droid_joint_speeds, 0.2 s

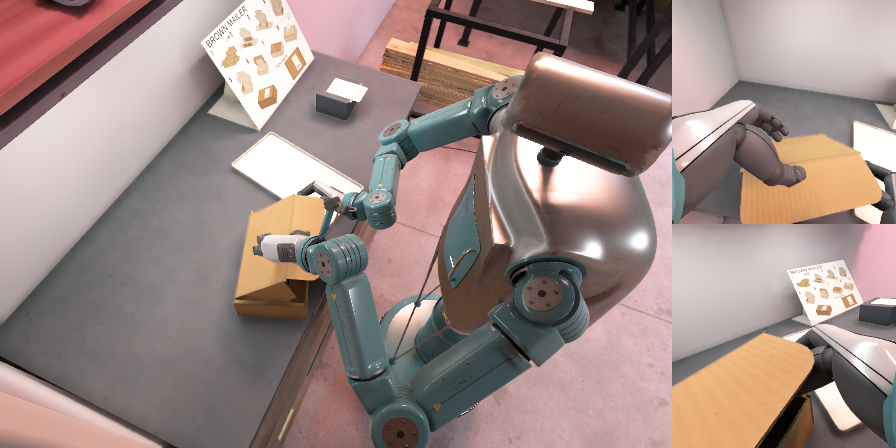R joints 52 14 -75 111 -20 -110 145, 524 -53 111, 76 29 -58, 41 -91 9, 0, tips 16 40 122, 21 54 125, 5 52 123. L joints 59 37 -38 120 50 -83 88, 516 99 226, 6 -66 -75, -96 -24 13, 55, tips 15 -12 124, 21 -81 125, 4 -82 125. Torso joints 316. Base. Camera 397 540 957, 2 -56 -83, -99 -12 5

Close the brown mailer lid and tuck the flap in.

[0.00, 0.00, 0.00, 0.00, 0.00, 0.00, 0.00, 1.00, 0.000, 0.000, 0.000, 0.000, 0.000, 0.000, 0.000, 0.000, 0.000, 0.13, -0.48, -0.27, -0.52, 0.24, 0.11, -0.47, 0.42, 0.000, 0.000, 0.000, 0.000, 0.000, 0.000, 0.000, 0.000, 0.000, 0.000, 0.000, 0.000, 0.00]
